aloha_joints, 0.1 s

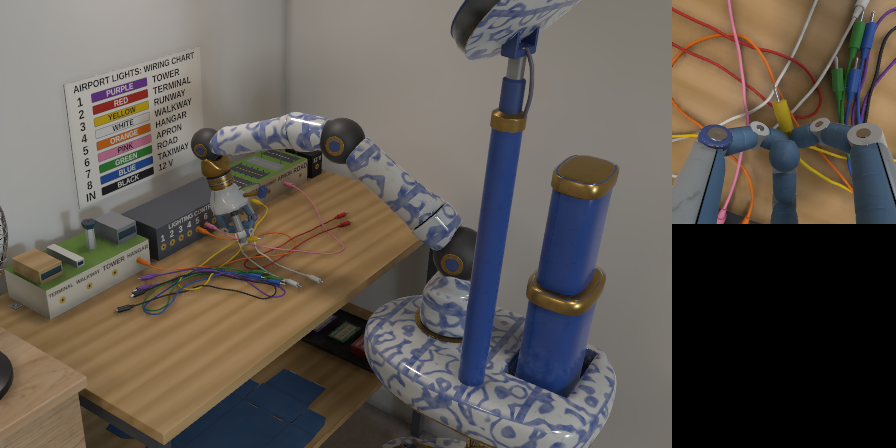R joints -8 49 7 59 -8 91 -68, 571 91 45, -29 -12 -95, 10 98 -16, 10, tips 0 -4 131, 11 9 131, 18 -10 95. Torso joints 393. Base. Camera -513 1339 960, 49 -74 -46, -82 -57 4
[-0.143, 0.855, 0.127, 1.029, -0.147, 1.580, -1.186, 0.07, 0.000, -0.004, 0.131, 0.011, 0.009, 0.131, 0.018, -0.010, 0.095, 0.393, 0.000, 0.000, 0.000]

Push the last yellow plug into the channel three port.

[-0.105, 0.858, 0.089, 1.026, -0.013, 1.593, -0.900, 0.00, 0.000, -0.001, 0.128, 0.009, 0.005, 0.130, 0.018, -0.010, 0.095, 0.393, 0.000, 0.000, 0.000]
